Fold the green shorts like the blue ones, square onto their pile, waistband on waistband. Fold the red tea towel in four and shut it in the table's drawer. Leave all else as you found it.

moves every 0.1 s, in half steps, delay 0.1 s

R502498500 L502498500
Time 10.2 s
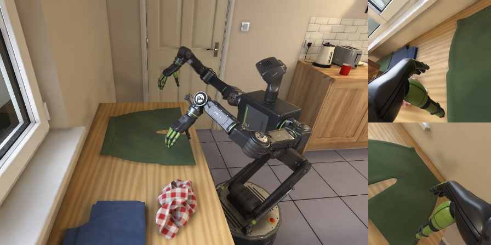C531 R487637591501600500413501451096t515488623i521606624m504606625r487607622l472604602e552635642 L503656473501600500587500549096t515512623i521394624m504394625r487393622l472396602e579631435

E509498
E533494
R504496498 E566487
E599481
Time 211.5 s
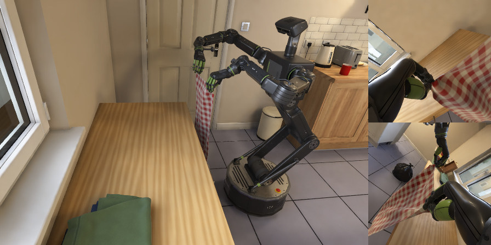C531 R535624630487595472517474405000t514556618i522546622m503559627r487550622l472552609e596577708 L547624557474596498596526508000t512448619i521446625m504442626r488450622l472448609e622598494

hold
hold
B501500500
B507500500
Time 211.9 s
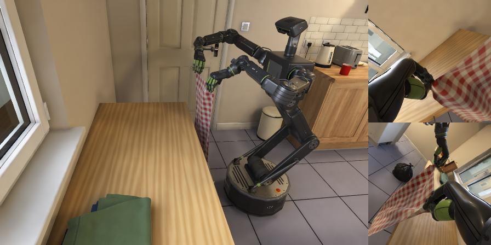C531 R535624630487595472517474405000t514556618i522546622m503559627r487550622l472552609e596577708 L547624557474596498596526508000t512448619i521446625m504442626r488450622l472448609e621598494

B516500499
B526499499
B536499499
B543499499
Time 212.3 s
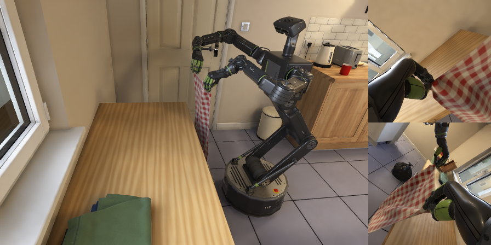C531 R527624629486595472517474405000t514556618i522546622m503559627r487550622l472552609e585577706 L540624556473596498596527508000t512448619i521446625m504442626r488450622l472448609e610599492

B548499499
B551498499
B552498498
B550499498
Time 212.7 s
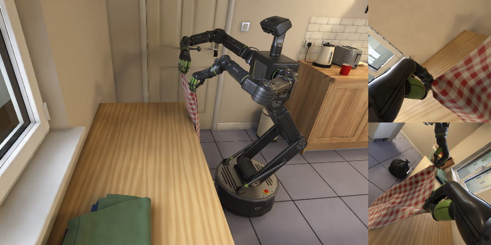C531 R505625627487595472516474405000t514556618i522546622m503559627r487550622l472552609e564577704 L517625553474597498596526507000t512448619i521446625m504442626r488450622l472448609e588599490

L508494501500500500500 B548499498
R506496499 L506496499 B542499499
B535499499
B526499499
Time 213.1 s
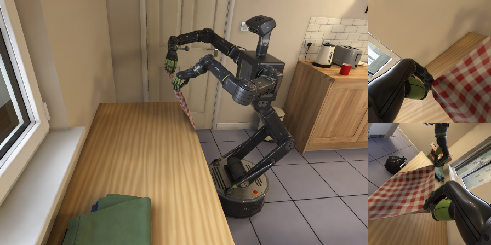C531 R485625625487595472516474405000t514556618i522546622m503559627r487550622l472552609e546577702 L497625551474597498596526507000t512448619i521446625m504442626r488450622l472448609e569598487

B516499499
B506500500
hold
hold
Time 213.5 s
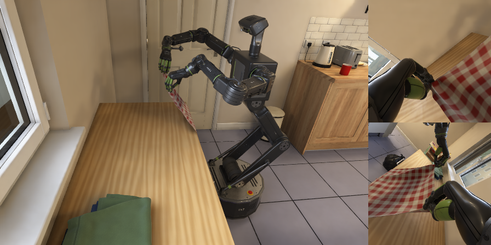C531 R480625624487595472516474405000t514556618i522546622m503559627r487550622l472552609e542577702 L491624551474597498596526507000t512448619i521446625m504442626r488450622l472448609e565598486

hold
hold
hold
hold
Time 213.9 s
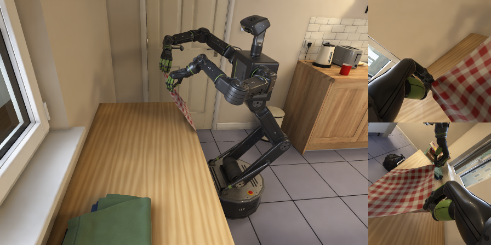C531 R480625624487595472516474405000t514556618i522546622m503559627r487550622l472552609e541577701 L491624551474597498596526507000t512448619i521446625m504442626r488450622l472448609e565598487

hold
hold
hold
hold
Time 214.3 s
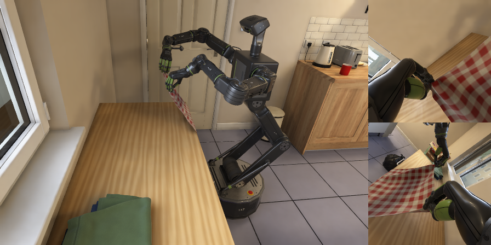C531 R480624624487595472516474405000t514556618i522546622m503559627r487550622l472552609e542577701 L491624551474597498596526507000t512448619i521446625m504442626r488450622l472448609e565598487

hold
hold
hold
hold
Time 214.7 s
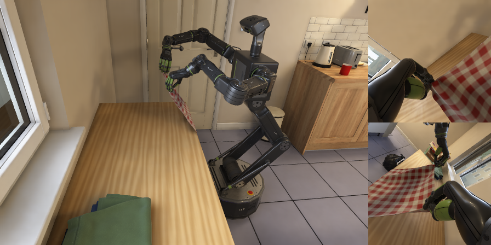C531 R480624624487595472516474405000t514556618i522546622m503559627r487550622l472552609e542577701 L491624551474597498596526507000t512448619i521446625m504442626r488450622l472448609e565598487

hold
hold
R492502497499500504500 L492504497500500502500
R481508493501502508500 L483508493499500504500
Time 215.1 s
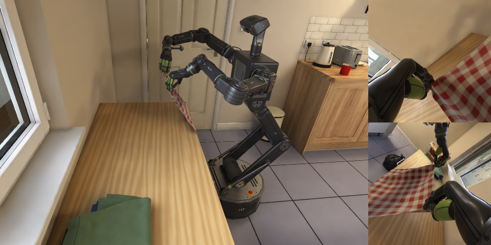C531 R480624624486595472516474405000t514556618i522546622m503559627r487550622l472552609e541577701 L491624551474596498596526507000t512448619i521446625m504442626r488450622l472448609e565599487

R471514489500504510500 L471514489499500508500
R465516488500504514500 L463516488500500510500
R461518488499502516500 L461518488500500510500
R461516488499502516500 L463518488500500510500
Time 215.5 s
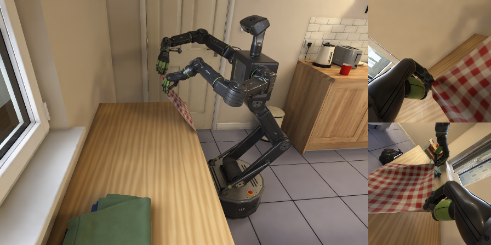C531 R472628622477593472516476404000t514556618i522546622m503559627r487550622l472552609e538580698 L484628548469595498595531507000t512448619i521446625m504442626r488450622l472448609e564602487

R463518488502504514500 L465518488500500510500
R463518488500504514500 L463518488498500510500
R464516486499504516500 L463518488498498510500
R461518488499504516500 L463518488500498510500e493510507
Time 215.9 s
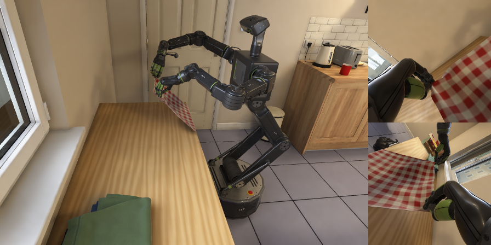C531 R463633619467590473516477404000t514556618i522546622m503559627r487550622l472552609e534583694 L475633546462593497592538507000t512448619i521446625m504442626r488450622l472448609e563607488

R461518488499504516500 L461518488500500510500
R461520488500504514500 L461516488500500512500
R461516488500504514500 L461516488498500510500
R461516488500504514500 L461516490498500510500
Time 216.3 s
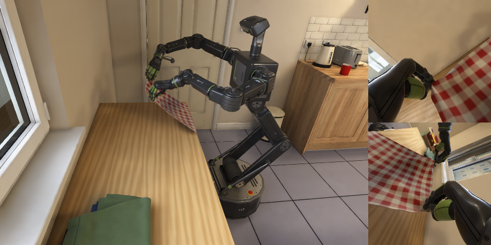C531 R453637616456586474516479404000t514556618i522546622m503559627r487550622l472552609e531588689 L465637543455589497589545507000t512448619i521446625m504442626r488450622l472448609e561610490

R461514492500504514500 L461516492500500510500
R461514494498506512500 L459514491501500508500
R459514493496506512500 L459512493501500508500
R459514491498506512500 L459510493499500508500
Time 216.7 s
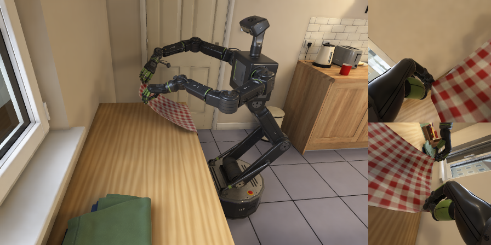C531 R443641614447581475514479403000t514556618i522546622m503559627r487550622l472552609e527593684 L455641541450587496586550507000t512448619i521446625m504442626r488450622l472448609e558614493

R459512491498506512500 L457512493499500508500e482506523
R461510492498504512500 L459512491501500508500
R468510495498504510500 L468508495501500506500
R478506497499504508500 L478508497499500504500
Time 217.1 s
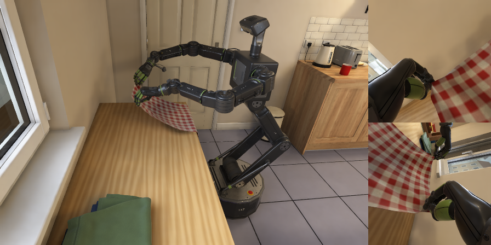C531 R433644613440576476513479403000t514556618i522546622m503559627r487550622l472552609e524599677 L445644539446584496584554506000t512448619i521446625m504442626r488450622l472448609e555615498

R490500498 L490500498
hold
L504496501500498502500
hold
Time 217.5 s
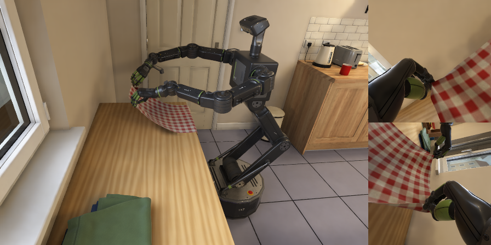C531 R431645612438575476512479403000t514556618i522546622m503559627r487550622l472552609e524600676 L443645539445583496583556506000t512448619i521446625m504442626r488450622l472448609e554616499

R504498501 L502498500
hold
hold
hold
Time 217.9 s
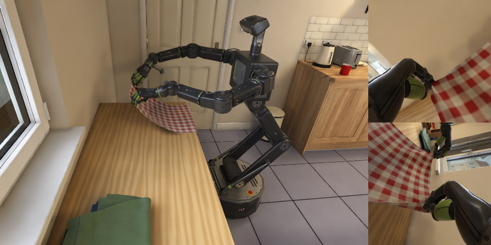C531 R431645612438575476512479403000t514556618i522546622m503559627r487550622l472552609e524600676 L443645539444583495583556507000t512448619i521446625m504442626r488450622l472448609e554616499

hold
hold
E500506
E500523
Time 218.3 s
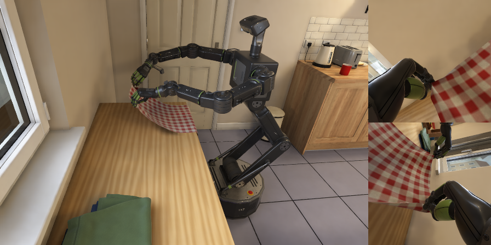C531 R431645612438575476512479403000t514556618i522546622m503559627r487550622l472552609e524600676 L443645539444583495583556507000t512448619i521446625m504442626r488450622l472448609e554616499

E500542
E500547
E500534
hold
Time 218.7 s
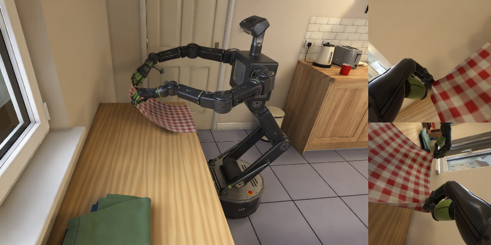C531 R431645612438575476512479403000t514556618i522546622m503559627r487550622l472552609e524600676 L443645539444583495583556507000t512448619i521446625m504442626r488450622l472448609e554616499

hold
hold
hold
hold
hold
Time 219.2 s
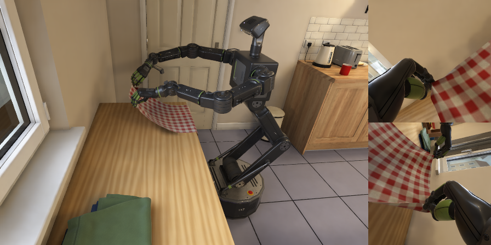C531 R431645612438575476512479403000t514556618i522546622m503559627r487550622l472552609e524600676 L443645539444583495583556507000t512448619i521446625m504442626r488450622l472448609e554616499

R500498500498500502500 L498498500
R496498499497500504500 L492498499500500502500
R492498499497502504500 L486498498501500504500
R488498496497504504500 L483498495501500506500
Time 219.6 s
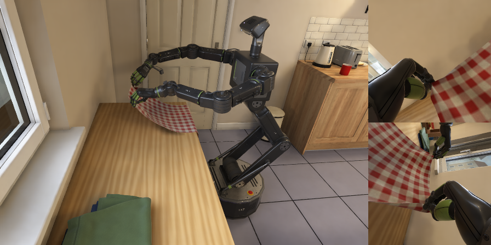C531 R429645612436573475512477403000t514556618i522546622m503559627r487550622l472552609e523601675 L441645539443582495582557507000t512448619i521446625m504442626r488450622l472448609e553617500

R488498496497504506500 L483498495499500506500
R488498496497502506500 L482498497499500506500
R488498498497502506500 L482496497499500508500
R488498498497502506500 L481496495499500508500
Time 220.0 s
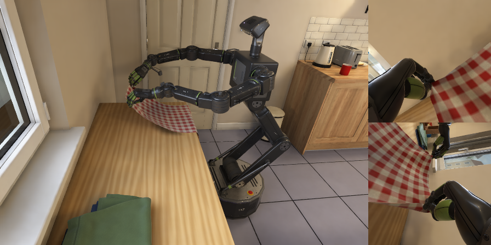C531 R426645611433570475510476404000t514556618i522546622m503559627r487550622l472552609e523604672 L436645538440580495579561506000t512448619i521446625m504442626r488450622l472448609e552618503

R488496498497502506500 L480498497501500506500
R488498496497502506500 L482498497501500506500
R492498499497502506500 L486498496
R496498499497502504500 L492498499499500504500
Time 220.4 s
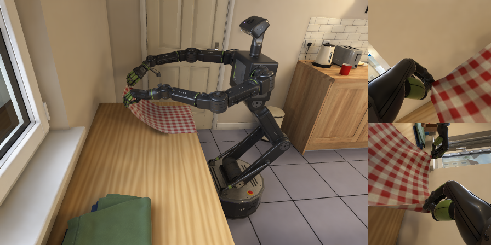C531 R422645611430567475510474404000t514556618i522546622m503559627r487550622l472552609e522606669 L432645537437577495577563506000t512448619i521446625m504442626r488450622l472448609e550620506

R500496498 L496496499
hold
hold
hold
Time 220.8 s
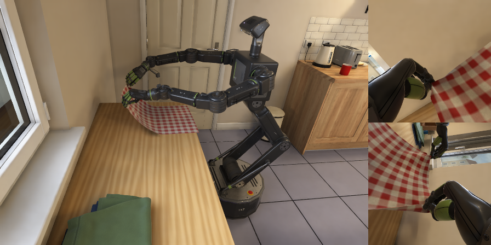C531 R422645611430567474510473404000t514556618i522546622m503559627r487550622l472552609e522607668 L431645537436577495576564506000t512448619i521446625m504442626r488450622l472448609e550620507

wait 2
R506496501 L504496501
hold
R506496501
hold
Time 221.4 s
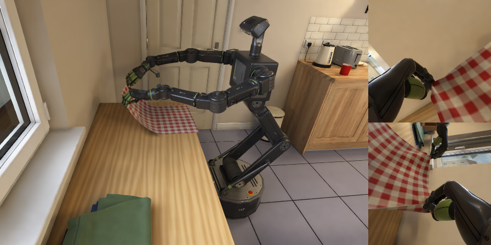C531 R422645611430567474510473404000t514556618i522546622m503559627r487550622l472552609e522607669 L431645537436577495576564506000t512448619i521446625m504442626r488450622l472448609e550620507

hold
hold
R516486501500500498500 L516486501500500498500
R530472503503498494500 L532474503501502494500
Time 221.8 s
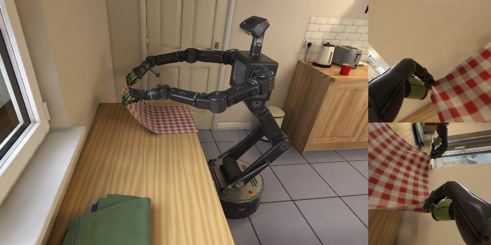C531 R423644611430567474509473404000t514556618i522546622m503559627r487550622l472552609e522606671 L432644537436577495577564506000t512448619i521446625m504442626r488450622l472448609e550619506

R545456507504496490500 L547460508501502492500e513464468
R557450509504496488500 L557452509500500488500
R563446510504496486500 L564446508500500488500
R561448510504494485500 L563450510500502486500
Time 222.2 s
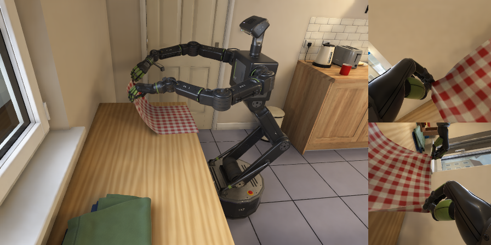C531 R434634613437573475510476404000t514556618i522546622m503559627r487550622l472552609e526594682 L443634539442581496581558506000t512448619i521446625m504442626r488450622l472448609e555611498

R559448509504494485500 L561450510500502486500
R559448509504494485500e523444522 L561448510500502488500
R559448509504494486500 L561448510502502488500
R560448507504494486500 L564448508502502486500
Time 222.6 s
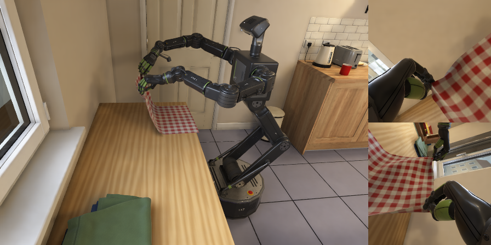C531 R447624615446581475512478403000t514556618i522546622m503559627r487550622l472552609e532581689 L457624541450586497586550505000t512448619i521446625m504442626r488450622l472448609e559604492

R559448509506494485500 L564448508500500486500e517460484
R559446509506496485500 L561448510500500488500e514456490
R559446509504498486500 L559448509500502488500
R560448507502498486500 L560448507500502486500
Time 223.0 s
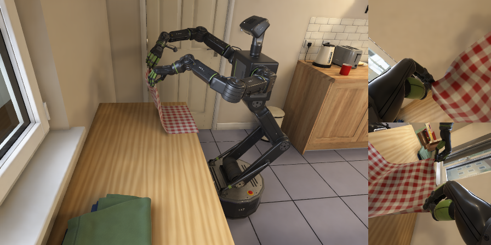C531 R460613617456587477512480403000t514556618i522546622m503559627r487549622l472552609e539572693 L470613543458591498591542505000t512448619i521446625m504442626r488450622l472448609e563595489

R560446507500498486500 L560444507500500488500
R560448507502500486500 L560446507500500488500
R558450507502500486500 L558450507500500488500
R558448507502500486500 L558448507502500488500
